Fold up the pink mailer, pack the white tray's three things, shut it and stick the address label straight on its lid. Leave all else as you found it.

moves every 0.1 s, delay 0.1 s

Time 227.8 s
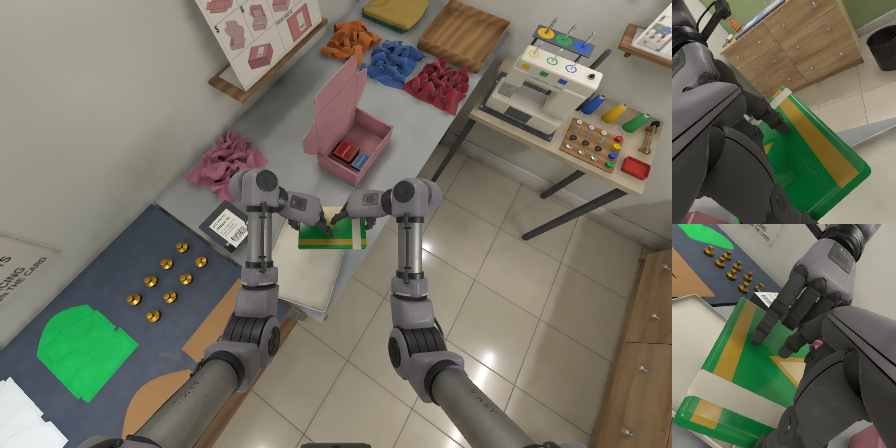C569 R510677318475597499404476515059t515496625i525596625m505544574r489540566l473538560e539645239 L484677314518598497403518516058t515503624i525404626m505456574r489460566l473462560e459643244 E500569

B502495504
B501496503
hold
B500499501
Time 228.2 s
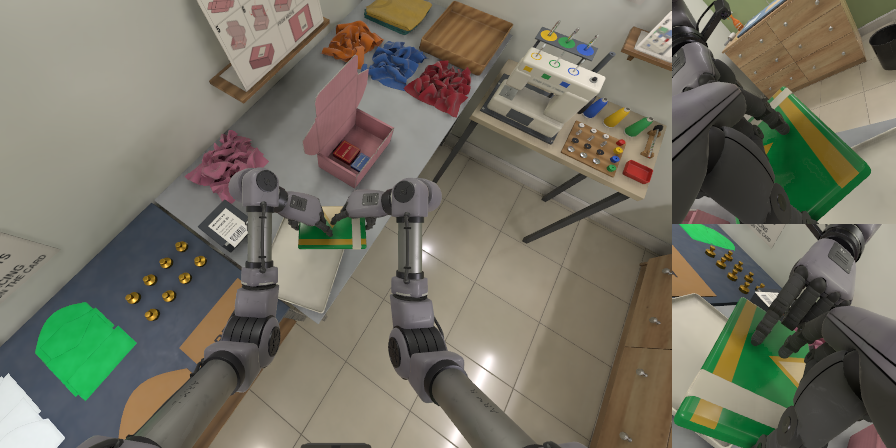C569 R510677318475597499404476515059t515496625i525596625m505544574r489540566l473538560e539645239 L484677314518598497403518516058t515503624i525404626m505456574r489460566l473462560e459643244 E500569

B501499501
B501498501
B501497502
B502495504
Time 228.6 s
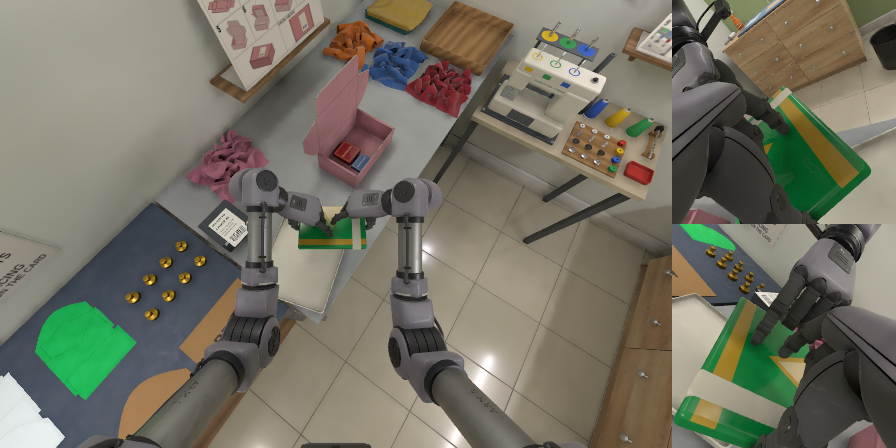C569 R510677318475597499404476515059t515496625i525596625m505544574r489540566l473538560e539645239 L484677314518598497403518516058t515503624i525404626m505456574r489460566l473462560e459643244 E500569

B502494505
B502492506
B503492506
Rt503516501 B503491507
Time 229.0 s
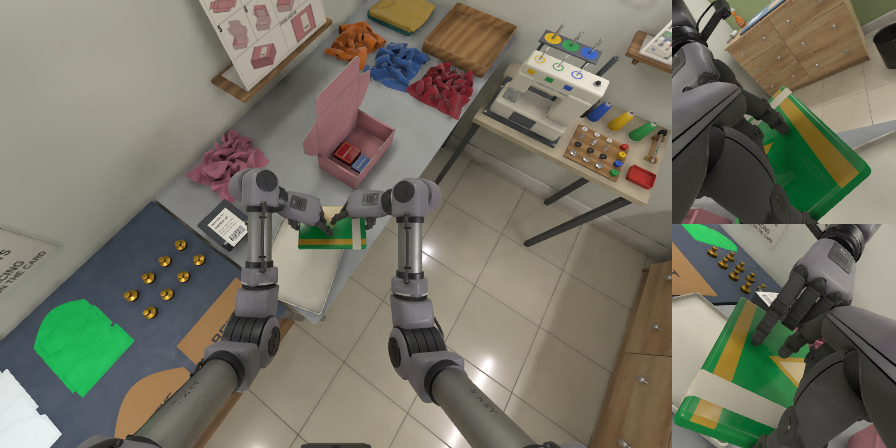C569 R510677318475597499404476515059t515496625i525596625m505544574r489540566l473538560e539645239 L484677313518598497403518516058t515503624i525404626m505456574r489460566l473462560e459643244 E500569

B503490507
B503490508
B504490508
B504491508
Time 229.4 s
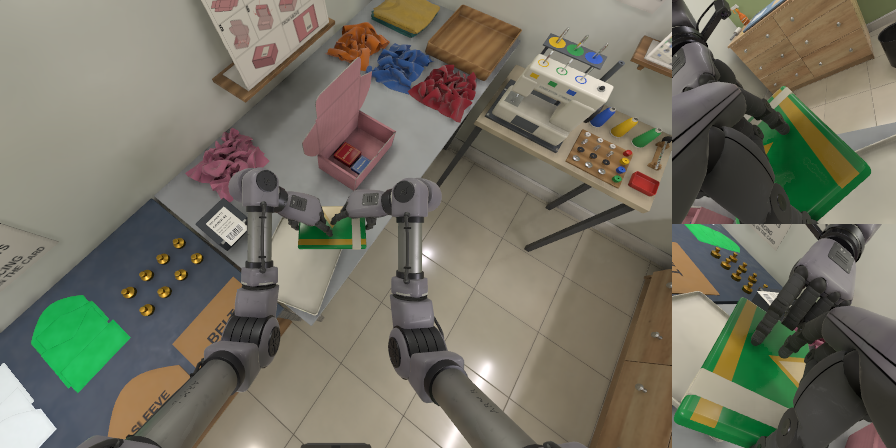C569 R510677318475597499404476515059t515496624i525596625m505544574r489540566l473538560e539645239 L484677314518598497403518516058t515504624i525404626m505456574r489460566l473462560e459643244 E500569

B503491507
Rt502516502 B503491506
B503492506
B502493506
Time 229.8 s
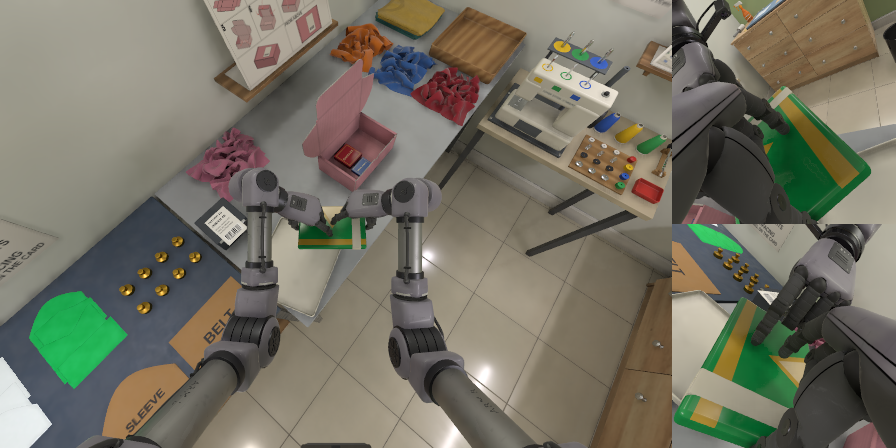C569 R510677318475597499404476515059t515496624i525596625m505544574r489540566l473538560e539645239 L484677314518598497403518516058t515504624i525404626m505456574r489460566l473462560e459643244 E500569

B502494505
B502495504
B501497502
B500498501
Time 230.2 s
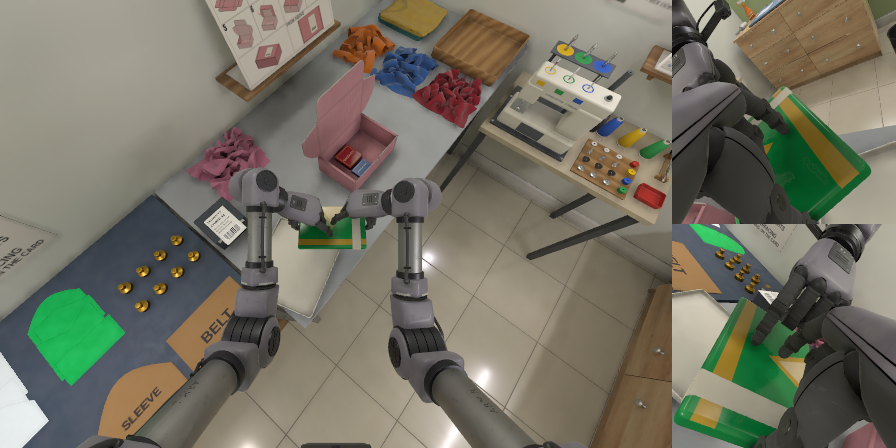C569 R510676318475597499404476515059t515496624i525596625m505544574r489540566l473538560e539645239 L484677314518598497403518516058t515504624i525404626m505456574r489460566l473462560e459643244 E500569

Rt502517502
Lt499485502 B501499501
B501498502
B501496503
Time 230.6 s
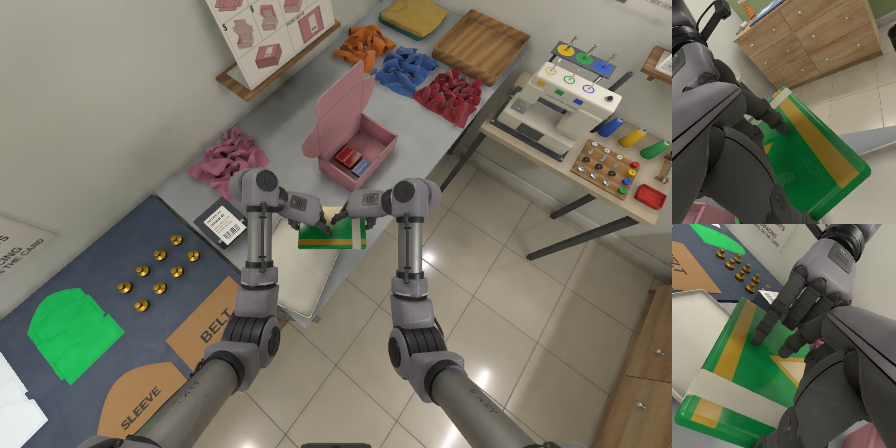C569 R510677318475597499404476515058t515496625i525596625m505544574r489540566l473538560e539645239 L484677314517598497403518516059t515504624i525404626m505456574r489460566l473462560e459643244 E500569

B502494504
B502493505
B503493506
B503492507
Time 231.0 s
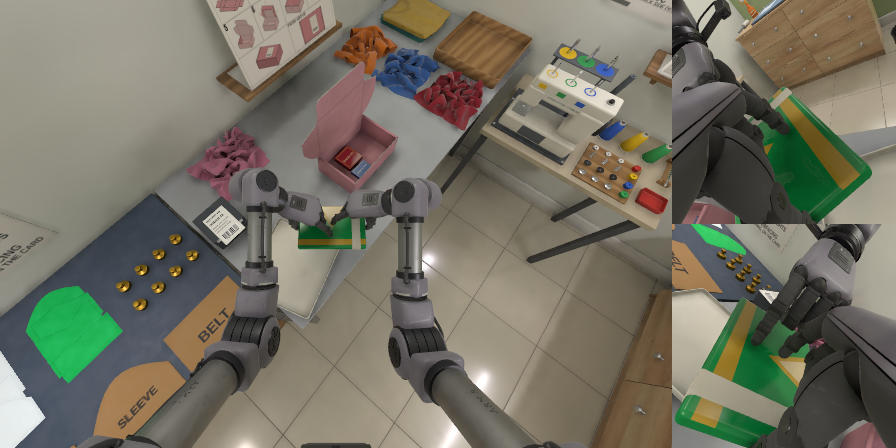C569 R510677318475597499404476515058t515496625i525596625m505544574r489540566l473538560e539645239 L484677314518598497403518516059t515504625i525404626m505456574r489460566l473462560e459643244 E500569

B503491507
B503490507
Rt502515501 B503490508
B503490508
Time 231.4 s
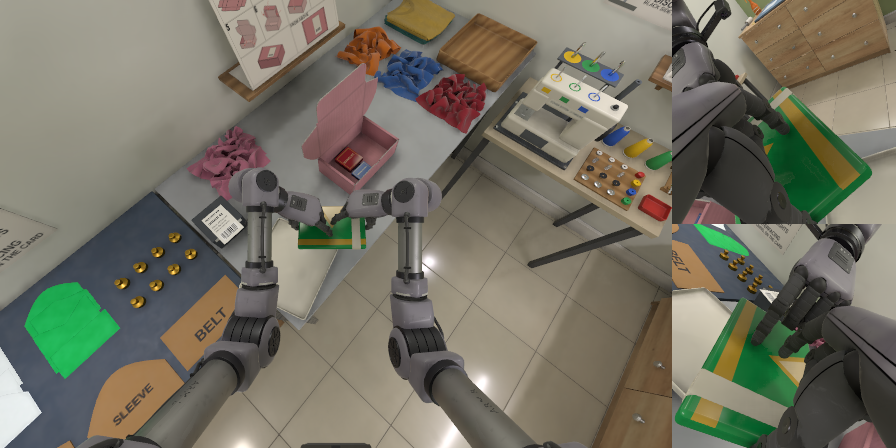C569 R510677318475597499404476515058t515496624i525596625m505544574r489540566l473538560e539645239 L484677314518598497403518516059t515504625i525404626m505456574r489460566l473462560e459643244 E500569

B504490508
Rt503515502 Lt499484501 B504491507
B503491507
B502492506
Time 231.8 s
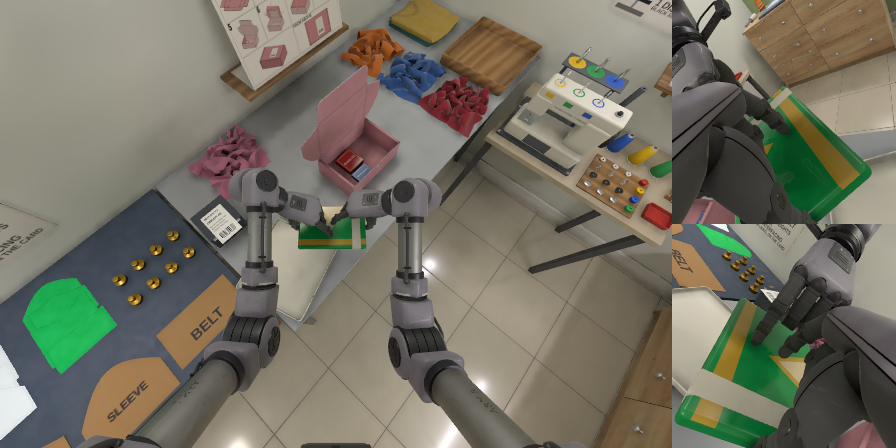C569 R510676318475597499404476515059t515495624i525596625m505544574r489540566l473538560e539645239 L484677314518598497403518516058t515503624i525404626m505456574r489460566l473462560e459643244 E500569

Lt500485501 B502492506
Rt502517502 B502494505
B502495504
B502496503
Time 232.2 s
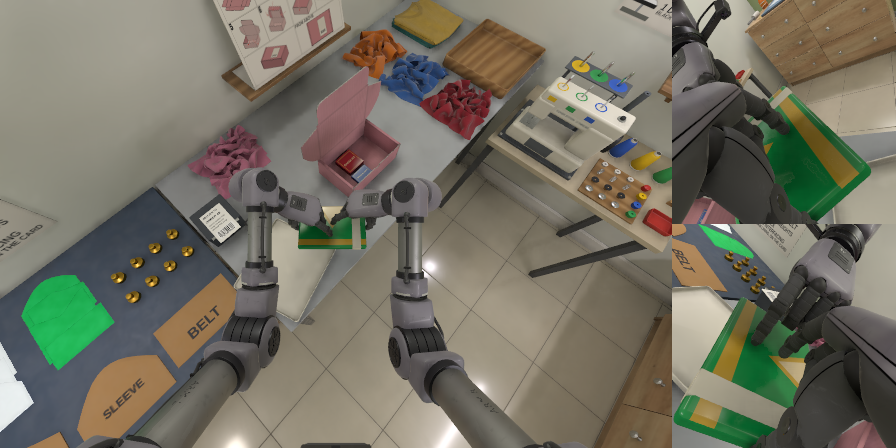C569 R510677318475597499404476515059t515496624i525596625m505544574r489540566l473538560e539645239 L484677314518598497403518516058t515504624i525404626m505456574r489460566l473462560e459643244 E500569

hold
hold
B500499501
B500498502
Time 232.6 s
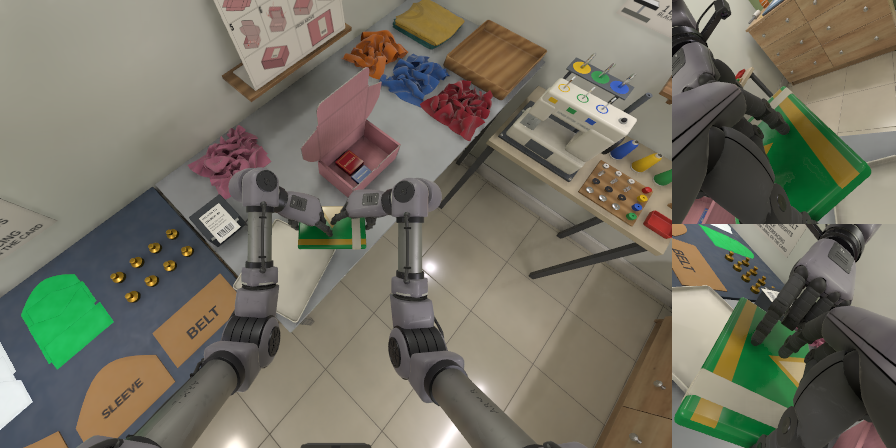C569 R510677318475597499404476515059t515496624i525596625m505544574r489540566l473538560e539645239 L484677314517598497403518516058t515504624i525404626m505456574r489460566l473462560e459643244 E500569

B501496503
B502495504
B502494505
B503493505
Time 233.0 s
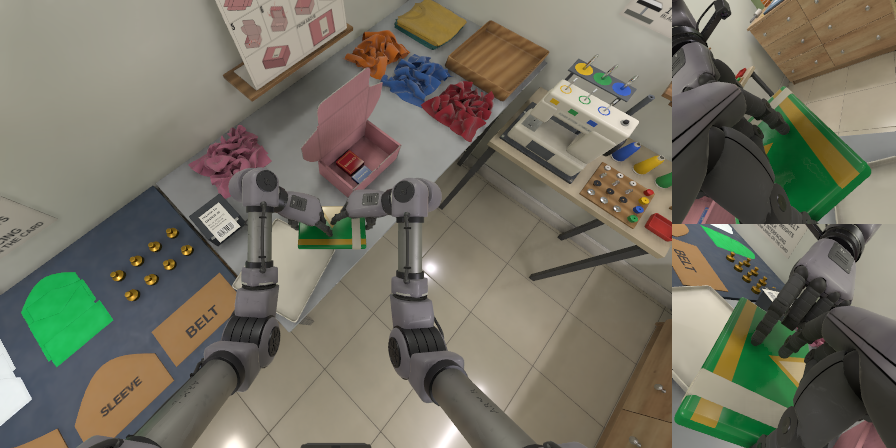C569 R510677318475597499404476515059t515496624i525596625m505544574r489540566l473538560e539645239 L484677314518598497403518516058t515504624i525404626m505456574r489460566l473462560e459643244 E500569

B503492506
B503491507
Rt502516501 B503490508
B503490508
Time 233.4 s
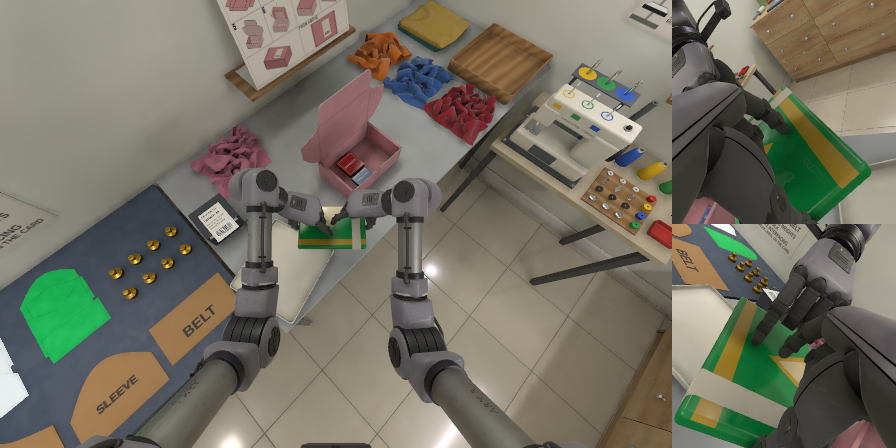C569 R510677318475597499404476515059t515496624i525596625m505544574r489540566l473538560e539645239 L484677314518598497403518516058t515504624i525404626m505456574r489460566l473462560e459643244 E500569

B503490508
B503490507
B504490507
Lt499484502 B504491507
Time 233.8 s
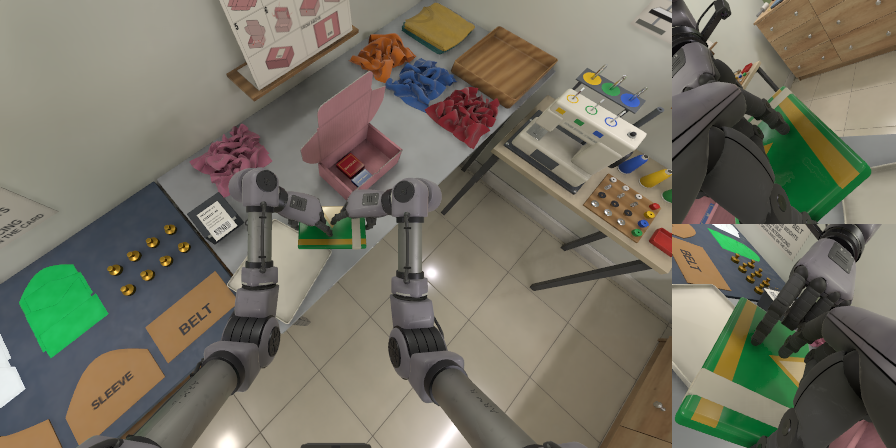C569 R510677318475597499404476515058t515496624i525596625m505544574r489540566l473538560e539645239 L484677314518598497403518516058t515504624i525404626m505456574r489460566l473462560e459643244 E500569

B503492506
Rt503516502 B502493505
B502494505
B501496504
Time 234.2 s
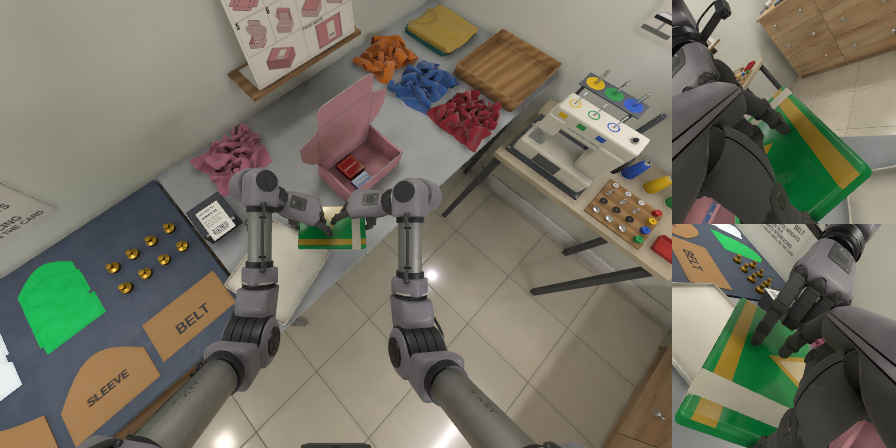C569 R510677318475597499404476515059t515496624i525596625m505544574r489540566l473538560e539645239 L484677314518598497403518516058t515504625i525404626m505456574r489460566l473462560e459643244 E500569

B501497503
Rt502516502
B500499501
B500499501
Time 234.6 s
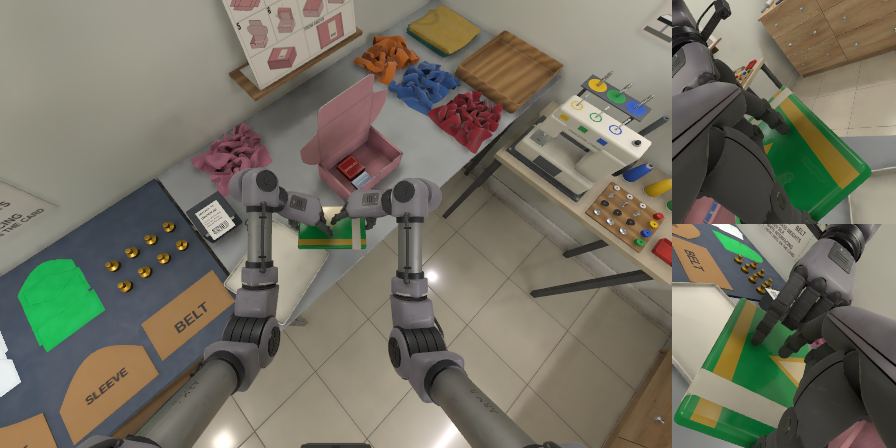C569 R510677318475597499404476515059t515496624i525596625m505544574r489540566l473538560e539645239 L484677314518598497403518516058t515504625i525404626m505456574r489460566l473462560e459643244 E500569

B501497502
B502496503
B502495504
Lt500485501 B502494505
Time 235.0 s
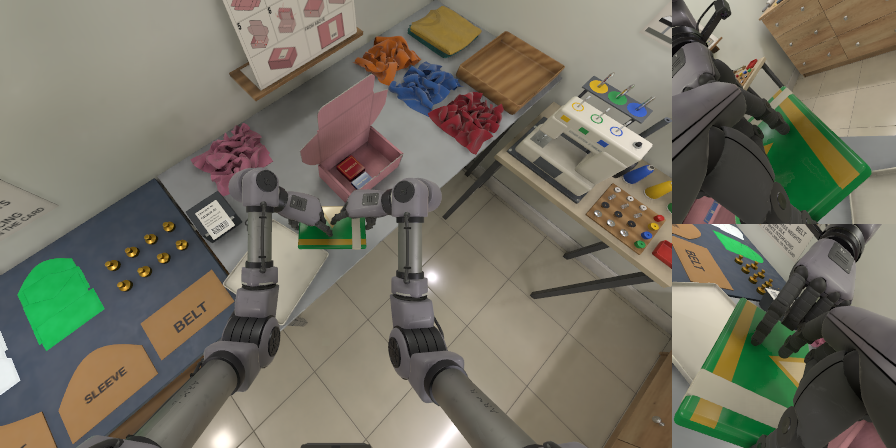C569 R510677318475597499404476515059t515496624i525596625m505544574r489540566l473538560e539645239 L484677314518598497403518516058t515504625i525404626m505456574r489460566l473462560e459643244 E500569

B502492506
B503491506
B503491507
B503491507
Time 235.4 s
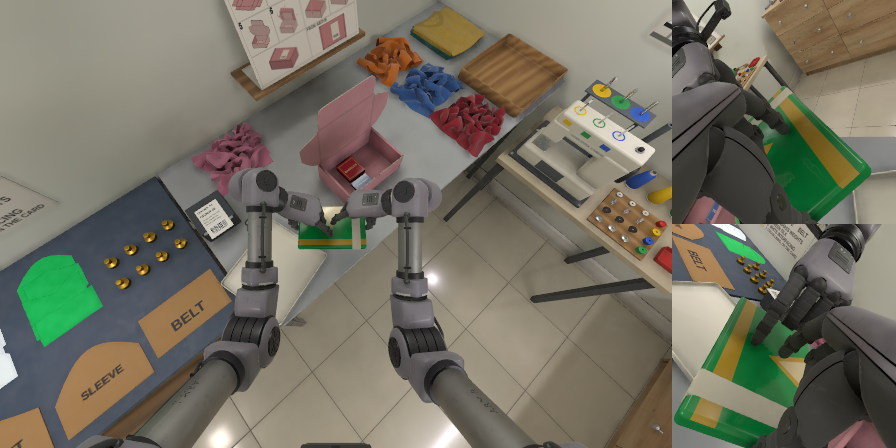C569 R510677318475597499404476515059t515496624i525596625m505544574r489540566l473538560e539645239 L484677314518598497403518516058t515504624i525404626m505456574r489460566l473462560e459643244 E500569

B503490508
B504490508
B504490508
B503490507
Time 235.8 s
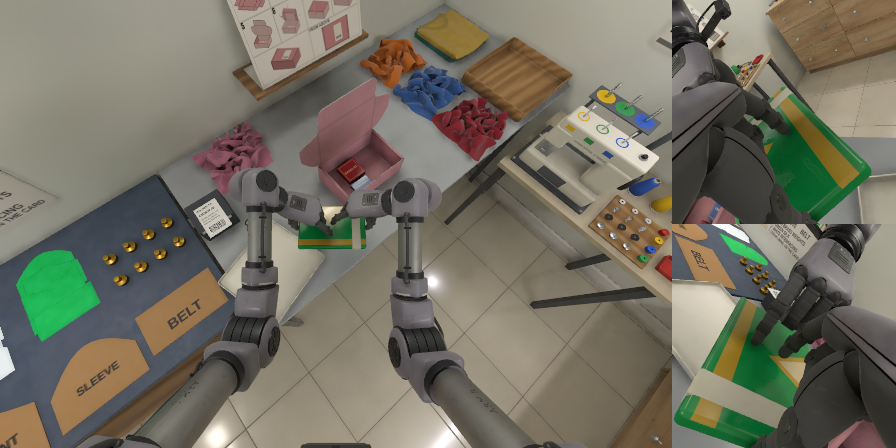C569 R510677318475597499404476515059t515496624i525596625m505544574r489540566l473538560e539645239 L484677314518598497403518516058t515504624i525404626m505456574r489460566l473462560e459643244 E500569

B503491507
B503492506
B503493505
B502494505
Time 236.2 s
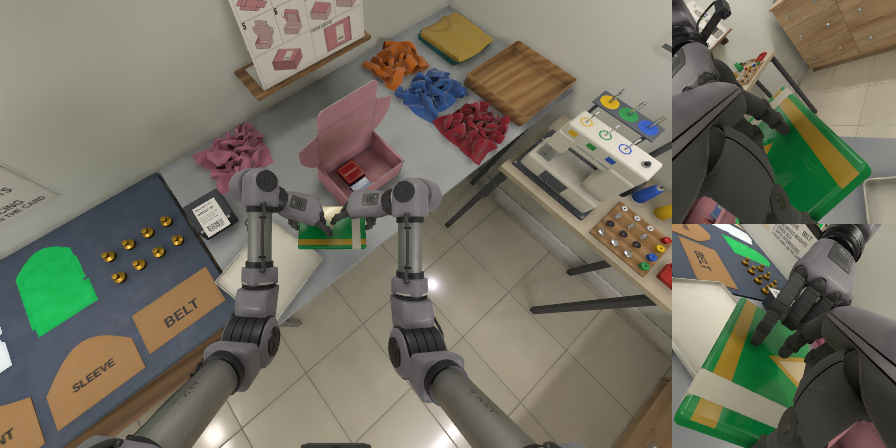C569 R510677318475597499404476515059t515496624i525596625m505544574r489540566l473538560e539645239 L484677314518598497403518516058t515504624i525404626m505456574r489460566l473462560e459643244 E500569

B501495504
Lt499484502 B501496503
hold
hold
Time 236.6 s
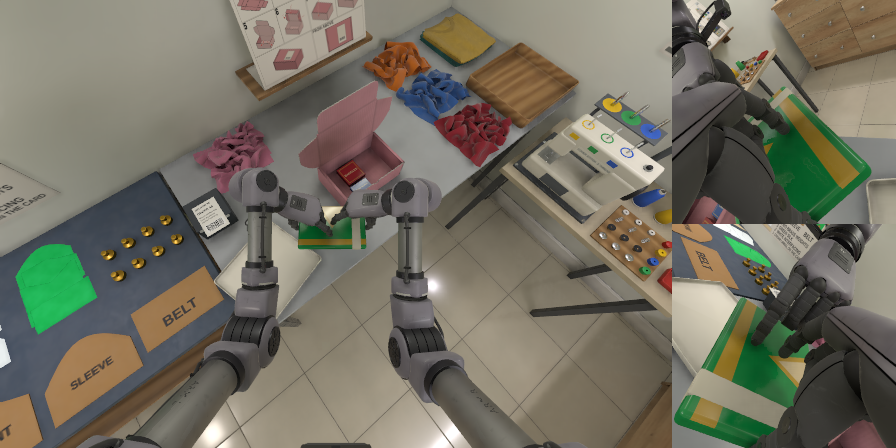C569 R510677318475597499404476515059t515496624i525596625m505544574r489540566l473538560e539645239 L484677314518598497403518516058t515504624i525404626m505456574r489460566l473462560e459643244 E500569

hold
B500499501
hold
B501498502
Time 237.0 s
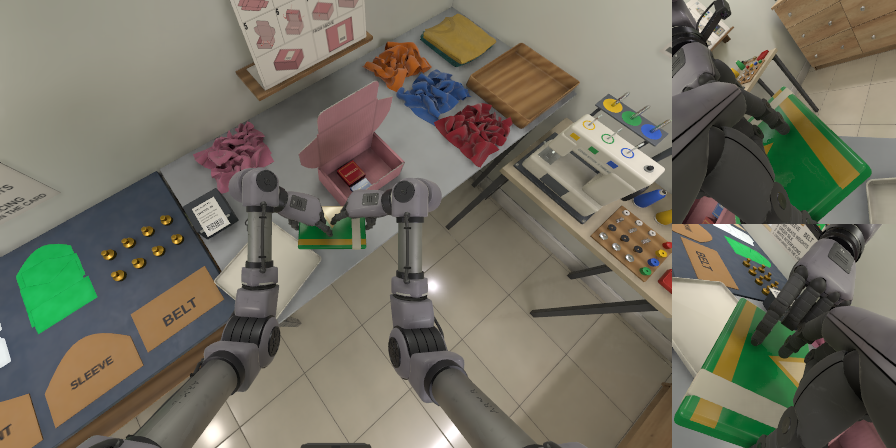C569 R510677318475597499404476515059t515496624i525596625m505544574r489540566l473538560e539645239 L484677314518598497403518516058t515504625i525404626m505456574r489460566l473462560e459643244 E500569

Lt499485501 B501497502
B501497502
B501497502
B502496503
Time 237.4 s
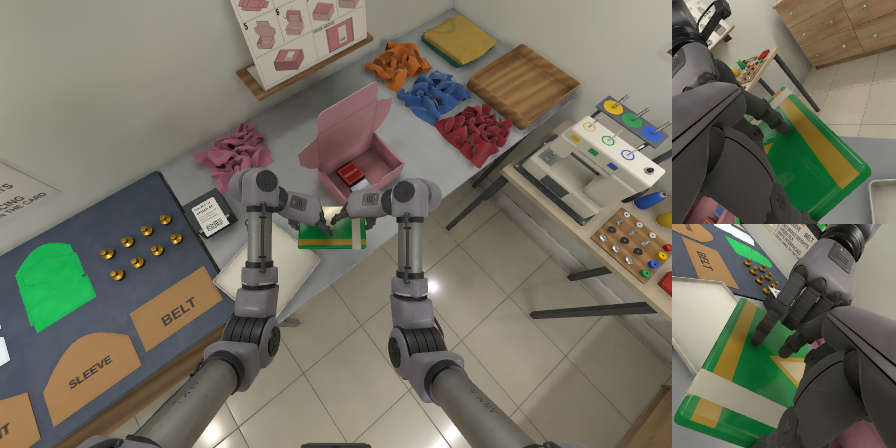C569 R510677318475597499404476515059t515496624i525596625m505544574r489540566l473538560e539645239 L484677314518598497403518516058t515504624i525404626m505456574r489460566l473462560e459643244 E500569

Rt502515501 B502495504
B502495504
Lt500485502 B501495504
B502494505
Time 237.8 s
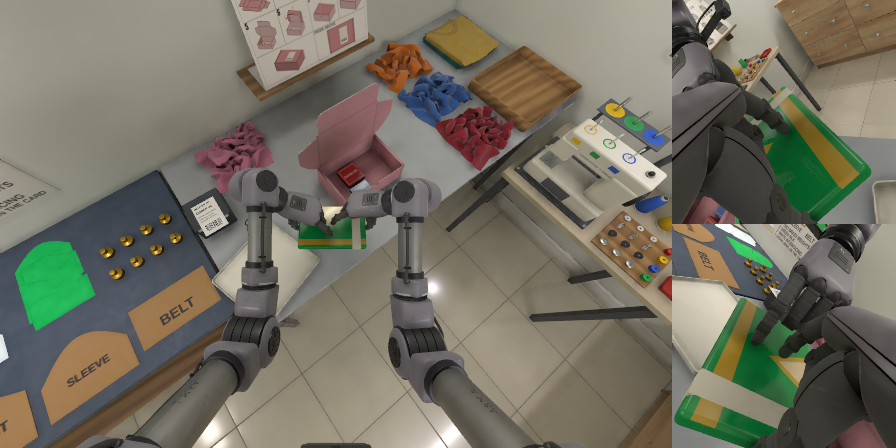C569 R510677318475597499404476515059t515496624i525596625m505544574r489540566l473538560e539645239 L484677314518598497403518516058t515504624i525404626m505456574r489460566l473462560e459643244 E500569

B502493505
Rt502516502 B502493505
B502493506
B503492506
